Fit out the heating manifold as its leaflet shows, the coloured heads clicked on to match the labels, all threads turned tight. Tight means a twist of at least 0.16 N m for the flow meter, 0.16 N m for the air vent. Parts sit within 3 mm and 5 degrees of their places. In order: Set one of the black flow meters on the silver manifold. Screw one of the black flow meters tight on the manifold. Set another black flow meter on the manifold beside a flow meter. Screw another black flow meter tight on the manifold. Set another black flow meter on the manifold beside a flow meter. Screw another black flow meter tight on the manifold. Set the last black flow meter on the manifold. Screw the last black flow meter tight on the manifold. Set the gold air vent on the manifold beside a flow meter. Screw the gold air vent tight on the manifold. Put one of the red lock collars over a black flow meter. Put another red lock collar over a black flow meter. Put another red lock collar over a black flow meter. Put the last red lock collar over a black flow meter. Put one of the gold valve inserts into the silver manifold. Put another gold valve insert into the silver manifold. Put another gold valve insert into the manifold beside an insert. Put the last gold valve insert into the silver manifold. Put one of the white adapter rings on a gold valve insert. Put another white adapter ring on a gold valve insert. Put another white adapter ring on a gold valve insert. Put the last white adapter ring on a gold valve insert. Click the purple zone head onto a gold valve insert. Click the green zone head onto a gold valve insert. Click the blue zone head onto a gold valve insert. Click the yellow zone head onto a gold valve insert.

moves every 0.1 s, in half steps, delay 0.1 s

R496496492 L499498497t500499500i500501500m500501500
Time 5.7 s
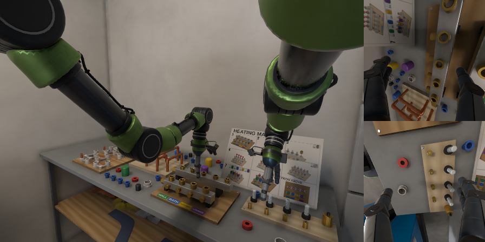C511 R578591406500600500561500579126t500425646i512574647m488574647e554505346 L528591460529588538446548431126t500575645i512426647m488426647e469544383

R504494508508502496500e498518495 L495490492507500494500t500491500i500509500m500509500
R516492532519504490500 L487478482518500485500t500488500i500512500m500512500
R530480558530504483500 L473460464530500477500t500489500i500511500m500511500
R539466574537506480500e504486506 L455442443539500470500t500489500i500511500m500511500
R540452581540506479500e500498500 L441428423544500467500t500489500i500511500m500511500
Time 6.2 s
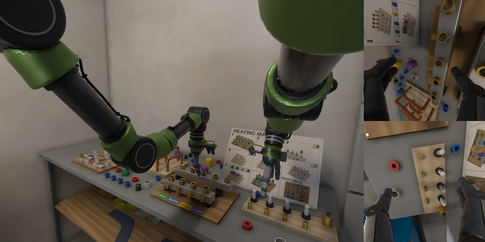C511 R581590412505599509562490577126t500425646i512574647m488574647e554507345 L527587458536581546450558436107t500563646i512438647m488438647e465550378

R539444579542506479500 L430420408545500465500t500489500i500511500m500511500
R536446571542506479500 L424418401546500464500t500489500i500511500m500511500
R531450561542506479500t500501500i500499500m500499500 L421418398546500464500t500489500i500511500m500511500
R525462537532496482500t500509500i500491500m500491500 L421418398548500462500t500489500i500511500m500511500
R515476506518478487500t500512500i500488500m500488500 L421420396551500461500t500489500i500511500m500511500
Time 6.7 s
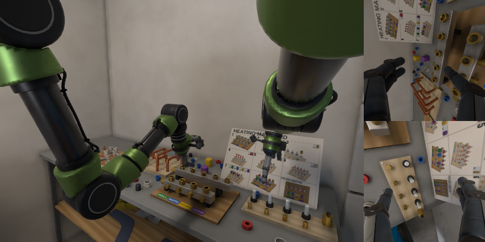C511 R589581428519592534562462568126t500426646i512573647m488573647e553513343 L514572441552554566467584457074t500546646i512455647m488455647e446566354

R510494472502454488500t500511500i500489500m500489500 L419422395553500460500t500489500i500512500m500512500
R508514445492430488500t500510499i500490499m500490499 L419422395554500458500t500496499i500503499m500503499
R507532430486412486500t500511500i500489500m500489500 L419422395554500458500t500484497i500512498m500512498
R506542426481404487500t500511500i500489500m500489500 L419424395555500456500t500497500i500502500m500502500
R507548424480400486500t500512500i500488500m500488500 L419426395555500456500t500485497i500512498m500512498
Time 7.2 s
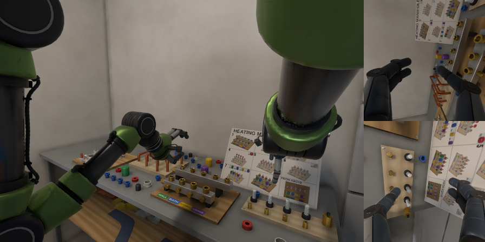C511 R591581423514590541535457583097t500442646i512556647m488556647e551524337 L500558424560519578488598485051t500534645i512466646m488466646e421568322

R506552426480400486500t500511500i500489500m500489500 L418428395555500456500t500503501i500500501m500500501
R506554426480398484500t500511500i500489500m500489500 L419430395554500458500
R506554427480398484500t500512500i500488500m500488500 L421434398553500460500
R506554427480398484500t500512500i500488500m500488500 L429448410547500464500
R505554429480398484500t500512500i500488500m500488500 L442464425539500470500
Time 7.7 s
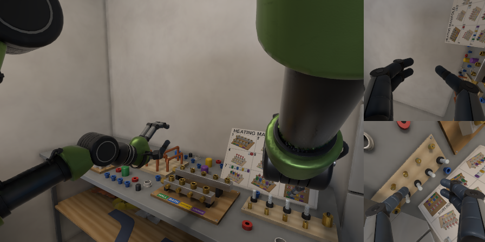C511 R592592408496595532464469588060t500461646i512538647m488538647e549535330 L484543403559471575518596523044t500531645i512470647m488470647e397553291

R507556430480398484500i500492500m500492500 L460480447527500478500
R506558432480398484500t500510498i500492499m500492499 L476492468
R505560434481398482500t500504500i500496500m500496500 L488496485
R503560435481398482500t500509497i500493498m500493498
R503560439482404485500t500520493i500484495m500484495
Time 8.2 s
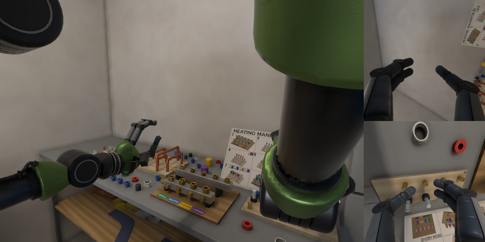C511 R593603395490599514413484547035t500474645i512526646m488526646e545546320 L477539395554454570529589537044t500531645i512470647m488470647e390543281

R502556449482412485500t500506499i500495499m500495499
R501544462487434489500t500494503i500503502m500503502
Ri500508503m500508503
hold
hold
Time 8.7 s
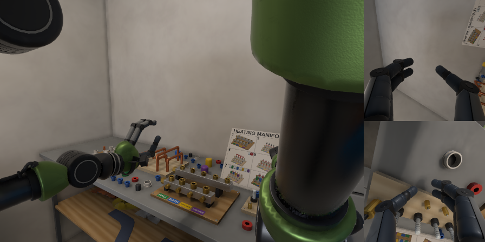C511 R594612387494600500400494503030t500476645i512523646m488523646e540554311 L477539395554453570529588537044t500531645i512470647m488470647e390543280

Rt500499500
R499500497500498500500
hold
hold
hold
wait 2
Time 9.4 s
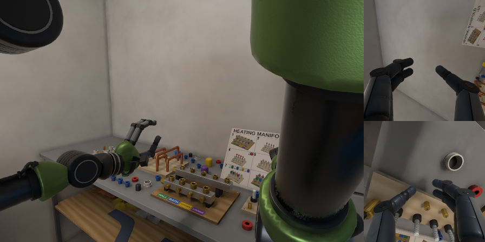C511 R594613386494600500400494501032t500475646i512524646m488524646e540554310 L477539395554453570529588537044t500531645i512470647m488470647e390543281

R499498497 L500498496
hold
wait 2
R499498497
hold
hold
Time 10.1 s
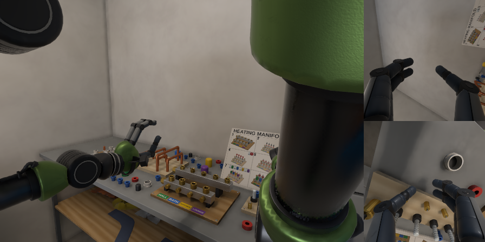C511 R594613386494600500400494501032t500475646i512524646m488524646e540554310 L477538395554453570529588537044t500531645i512470647m488470647e389543281

R499496497
R498490499e500492500 L499490497e503494499
R498476499e500478500 L499478497e503480499
R498460499e500462500 L499460497e503462499
R501442498e500450500 L499444497e502450501
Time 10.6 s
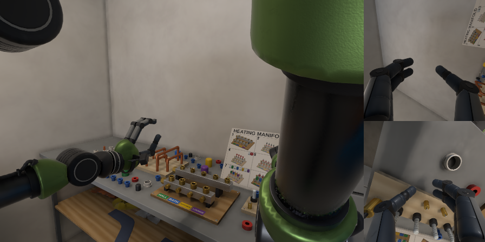C511 R594611386494600500400494501032t500475646i512524646m488524646e540554310 L477537395554453570529588537044t500531645i512470647m488470647e389542281

R499432497e500444500 L499432497e500444500
R499432497e500442500 L499432497e502444501
R499436497e500442500 L499436497e502444501
R499440497e500442500 L499442497e502444501
R501442498e500442500 L499442497e502444501
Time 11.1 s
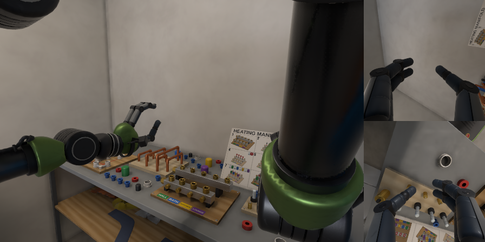C511 R594599386494600500400494501032t500475646i512524646m488524646e539544310 L477525394554453570529588537044t500531645i512470647m488470647e389532281

R501444498e500442500 L499444497e502444501
R501442498e500442500 L499442497e502444501
R498442499e500442500 L499442497e502444501
R498442499e500442500 L499442497e502444501
R498444499e500442500 L499444497e501444503
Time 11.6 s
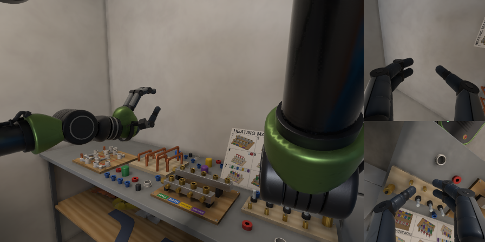C511 R594588386494600500400494501032t500475646i512524646m488524646e540533310 L477514395554453570529588537044t500531645i512470647m488470647e389521280

R499450497e500442500 L499450497e501444503
R499462497e500450500 L499464497e501452503
hold
L499490497
hold
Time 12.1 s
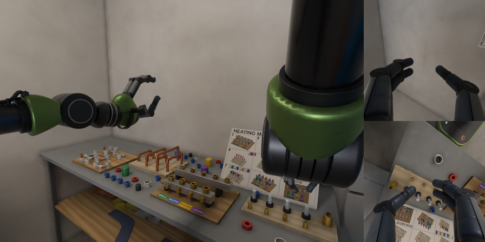C511 R594580386494600500400494501032t500475646i512524646m488524646e540522310 L477506394554453570529588537044t500531645i512470647m488470647e389511281

hold
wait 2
B501501500
B506507501
B514517502
B523527504
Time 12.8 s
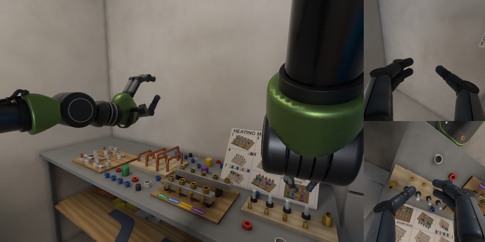C511 R593580387494600500400494501032t500475646i512524646m488524646e539522311 L477506395554453570529588537044t500531645i512470647m488470647e389511282

B531536505
B537543506
B540547506
B542549507
B542550507
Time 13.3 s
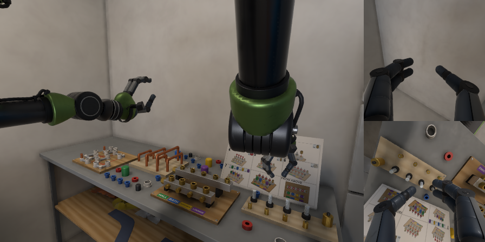C511 R587580411494600500400494499032t500475646i512524646m488524646e533522337 L471506417553453571528588537044t500531645i512470647m488470647e384511305

B541548506
B537543505
B532537505
B525530505
B517521503
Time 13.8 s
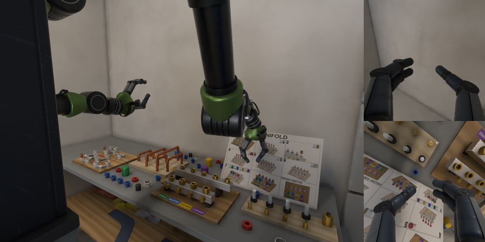C511 R576580449494600499400494497032t500475646i512524646m488524646e526522369 L460506452551453572527589538044t500531645i512470647m488470647e377510334

B509510501
hold
hold
hold
hold
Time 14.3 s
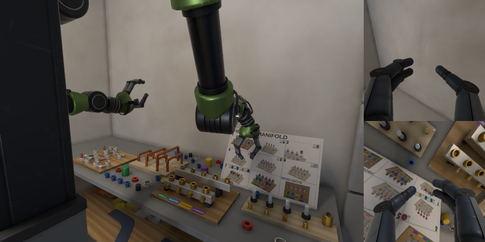C511 R574580456494600499400494496032t500475646i512524646m488524646e524522376 L457506459551453572527588538044t500531645i512470647m488470647e375510340

hold
hold
hold
hold
hold
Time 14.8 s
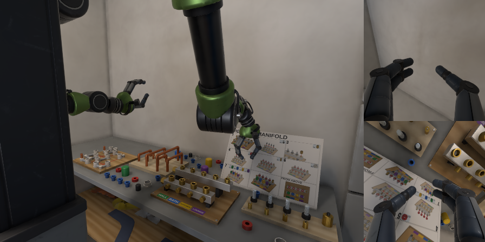C511 R574580456494600499400494496032t500475646i512524646m488524646e524522377 L458506459551453572527589538044t500531645i512470647m488470647e375511341

hold
hold
hold
hold
R499496491
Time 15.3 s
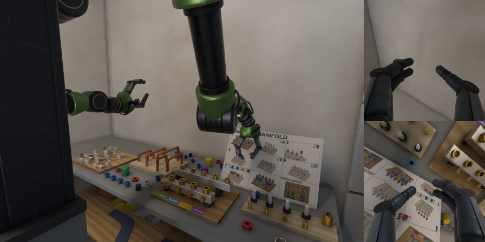C511 R575580456494600500400494496032t500475646i512524646m488524646e524522377 L458506458551453572527588538044t500531645i512470647m488470647e375511341

R501496479
R503512458
R507534441
R509558424
R511578414
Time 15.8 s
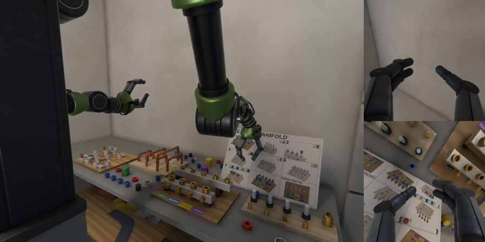C511 R575581451494600500400494496032t500475646i512524646m488524646e523524373 L458506459551453572527588538044t500531645i512470647m488470647e375510341

R508588415
R508590422
R506580438501500498500
R504566455
R502542473
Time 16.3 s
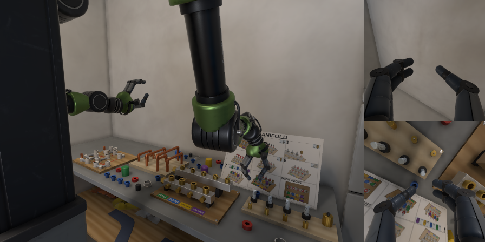C511 R577597436494600499400494496032t500475646i512524646m488524646e520530361 L458506458551453572527588538044t500531645i512470647m488470647e375511341

hold
hold
hold
hold
hold
